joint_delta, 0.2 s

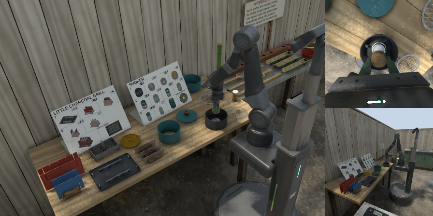R joints -19 24 118 0 38 -14, 379 41 127, 0 0 -100, 54 -84 0, 43. Torso joints 471. Base. Camera -793 1118 1331, 69 -41 -60, -55 -83 -8

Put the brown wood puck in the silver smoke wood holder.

R501525510500465499490 B500500500
